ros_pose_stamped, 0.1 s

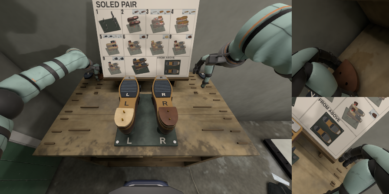R 535 -205 180, 0 3 -100, 100 0 0, 68, tips 12 -1 104, 18 80 105, 4 79 105. L 756 304 16, 0 0 -100, -100 1 0, 55, tips 13 -6 105, 18 -74 106, 4 -74 105. Base. Head 0 33. Camera 237 0 420, 64 0 -77, 0 -100 0
right_pose: {position: {x: 0.5354, y: -0.2052, z: 0.1804}, orientation: {x: -0.709, y: -0.705, z: -0.010, w: 0.011}}
right_gripper: {position: 0.0679}
right_thumb: {thumb_x: 0.0125, thumb_y: -0.0009, thumb_z: 0.1044}
right_index: {index_x: 0.0181, index_y: 0.0798, index_z: 0.1052}
right_middle: {middle_x: 0.0036, middle_y: 0.0794, middle_z: 0.1053}
left_pose: {position: {x: 0.7562, y: 0.3044, z: 0.0157}, orientation: {x: -0.704, y: 0.710, z: 0.002, w: 0.000}}
left_gripper: {position: 0.0552}
left_thumb: {thumb_x: 0.0126, thumb_y: -0.0062, thumb_z: 0.1045}
left_index: {index_x: 0.0181, index_y: -0.0744, index_z: 0.1055}
left_middle: {middle_x: 0.0039, middle_y: -0.0737, middle_z: 0.1050}
base: {forward: 0.0000, left: 0.0000, turn_left: 0.000}
head: {pan: 0.002, tilt: 0.569}

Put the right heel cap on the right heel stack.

right_pose: {position: {x: 0.5718, y: -0.2363, z: 0.1627}, orientation: {x: -0.709, y: -0.705, z: -0.010, w: 0.005}}
right_gripper: {position: 0.0680}
right_thumb: {thumb_x: 0.0123, thumb_y: -0.0008, thumb_z: 0.1045}
right_index: {index_x: 0.0180, index_y: 0.0800, index_z: 0.1051}
right_middle: {middle_x: 0.0036, middle_y: 0.0795, middle_z: 0.1053}
left_pose: {position: {x: 0.7564, y: 0.3046, z: 0.0155}, orientation: {x: -0.704, y: 0.710, z: 0.002, w: 0.000}}
left_gripper: {position: 0.0405}
left_thumb: {thumb_x: 0.0129, thumb_y: -0.0200, thumb_z: 0.1034}
left_index: {index_x: 0.0179, index_y: -0.0655, index_z: 0.1055}
left_middle: {middle_x: 0.0039, middle_y: -0.0677, middle_z: 0.1043}
head: {pan: -0.001, tilt: 0.566}
